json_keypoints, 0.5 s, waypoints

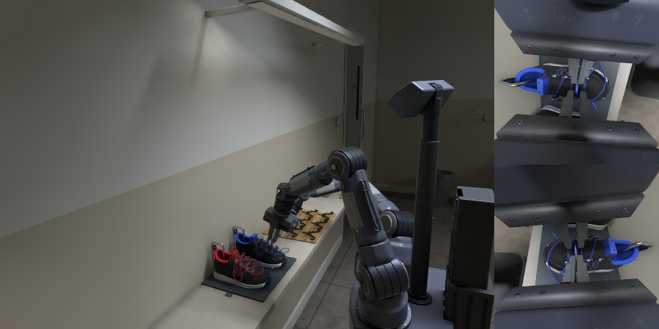R 506 -32 106, 25 68 -69, 94 0 34, 2. L 500 5 120, 34 -4 -94, -94 0 -34, 12. Base. Camera -37 1133 719, 48 -85 -23, -87 -48 -4
{"right": {"points": [476.1, -113.2, 188.8, 495.9, -31.9, 102.1, 516.6, -31.8, 109.7]}, "left": {"points": [459.1, 10.0, 232.9, 485.2, 5.3, 114.8, 515.0, 5.3, 125.6]}, "base": [0.0, 0.0, 0.000]}

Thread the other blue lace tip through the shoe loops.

{"right": {"points": [476.1, -113.1, 188.8, 496.8, -32.0, 102.3, 515.6, -31.9, 109.2]}, "left": {"points": [460.2, 10.9, 230.1, 491.7, 5.9, 114.0, 510.5, 5.9, 120.8]}, "base": [0.1, -0.3, 0.000]}
